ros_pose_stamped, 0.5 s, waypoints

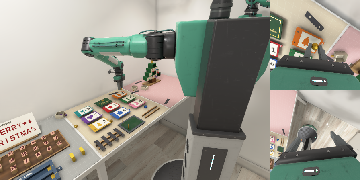R 492 -302 1244, 0 0 -100, 0 -100 0, 110. L 479 593 840, -1 1 -100, 95 -31 -1, 24. Base. Camera -631 201 1366, 88 20 -43, 20 -98 -6
right_pose: {position: {x: 0.4923, y: -0.3021, z: 1.2443}, orientation: {x: 1.000, y: 0.000, z: -0.001, w: 0.000}}
right_gripper: {position: 0.1100}
left_pose: {position: {x: 0.4789, y: 0.5926, z: 0.8398}, orientation: {x: -0.811, y: -0.586, z: 0.000, w: 0.005}}
left_gripper: {position: 0.0245}
base: {forward: 0.0000, left: 0.0000, turn_left: 0.000}

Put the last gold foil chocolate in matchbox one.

right_pose: {position: {x: 0.4924, y: -0.3024, z: 1.2445}, orientation: {x: 1.000, y: 0.000, z: -0.001, w: 0.000}}
left_pose: {position: {x: 0.5722, y: 0.5070, z: 0.8371}, orientation: {x: -0.754, y: -0.657, z: 0.001, w: 0.005}}
left_gripper: {position: 0.0226}
base: {forward: 0.0001, left: 0.0000, turn_left: 0.000}
